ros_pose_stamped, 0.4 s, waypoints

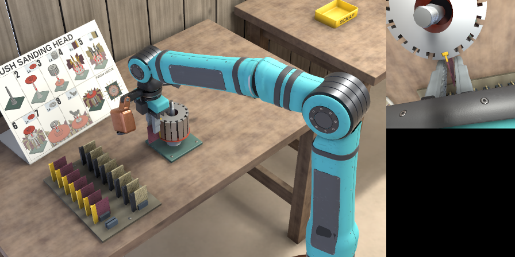R 622 182 911, 0 0 -100, -100 -9 0, 14. Camera -522 830 2025, 62 -43 -65, -59 -81 -3
pose: {position: {x: 0.6219, y: 0.1815, z: 0.9110}, orientation: {x: 0.739, y: -0.673, z: -0.001, w: 0.003}}
gripper: {position: 0.0141}

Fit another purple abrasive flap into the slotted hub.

pose: {position: {x: 0.6190, y: 0.1878, z: 0.9462}, orientation: {x: 0.739, y: -0.673, z: -0.001, w: 0.002}}
